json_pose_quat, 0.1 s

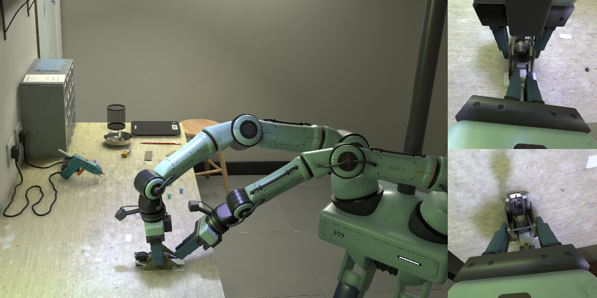R 441 -482 37, -13 2 -99, -70 -71 8, 55. L 395 -435 41, 40 -57 -72, -82 -58 0, 13. Camera 1459 436 907, -76 -53 -37, -59 80 6
{"right": {"position": [0.441, -0.482, 0.037], "rotation": [0.018, 0.922, -0.382, -0.065], "gripper": 0.055}, "left": {"position": [0.395, -0.435, 0.041], "rotation": [0.172, 0.824, -0.426, 0.331], "gripper": 0.013}}

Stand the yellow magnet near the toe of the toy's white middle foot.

{"right": {"position": [0.441, -0.482, 0.036], "gripper": 0.052}, "left": {"position": [0.395, -0.435, 0.032], "rotation": [0.173, 0.824, -0.426, 0.331], "gripper": 0.010}}
